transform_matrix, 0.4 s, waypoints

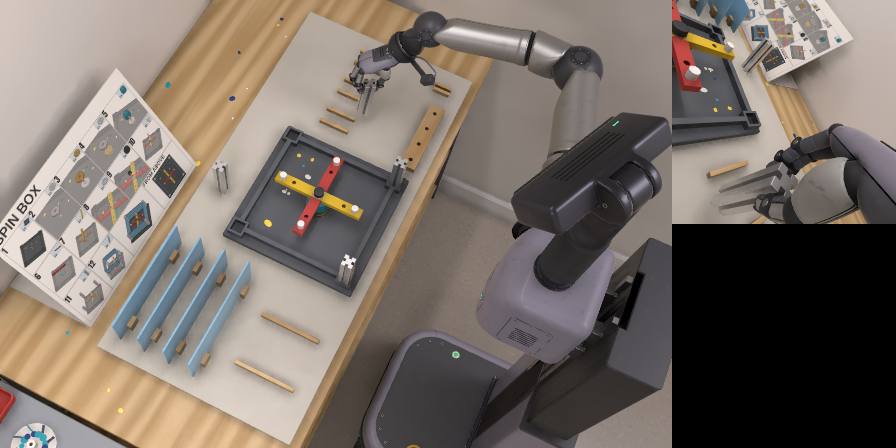R 507 -368 149, 4 7 -100, 88 48 7, 18, tips 13 22 105, 20 53 106, 6 53 105, -9 35 49. Base. Camera 227 587 1608, 13 -40 -91, -90 -43 6
matrix: -0.482 0.875 0.042 0.507 0.875 0.479 0.068 -0.368 0.039 0.070 -0.997 0.149; gripper: 0.018; thumb: 0.013 0.022 0.105; index: 0.020 0.053 0.106; middle: 0.006 0.053 0.105; ring: -0.009 0.035 0.049
base: 0.000 0.000 0.000

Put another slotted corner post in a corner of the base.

matrix: -0.190 0.974 0.124 0.571 0.975 0.172 0.144 -0.303 0.119 0.148 -0.982 0.159; gripper: 0.003; thumb: 0.015 0.046 0.097; index: 0.018 0.040 0.102; middle: 0.005 0.042 0.101; ring: -0.009 0.036 0.047
